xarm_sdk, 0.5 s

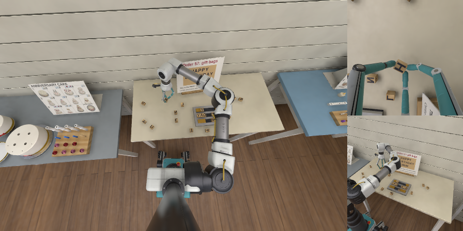R 597 61 63, -5 3 -100, 94 -34 -5, 23, tips 0 -34 200, 9 5 201, -8 6 200. Base. Camera 117 -1 921, 36 1 -93, 1 -100 0
arm.set_servo_cartesian([596.6, 61.5, 63.2, -177.0, -0.5, 69.9])
arm.set_gripper_position(114)
arm.move_thumb(0.0, -33.5, 199.9)
arm.move_index(9.1, 5.4, 200.7)
arm.move_middle(-8.4, 5.7, 200.0)
base.move(0.0, 0.0, 0.0)

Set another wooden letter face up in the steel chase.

arm.set_servo_cartesian([542.9, -95.7, 71.6, -179.6, -1.0, 82.3])
arm.set_gripper_position(43)
arm.move_thumb(0.0, -27.6, 198.9)
arm.move_index(7.6, 1.0, 199.8)
arm.move_middle(-6.1, 1.5, 198.6)
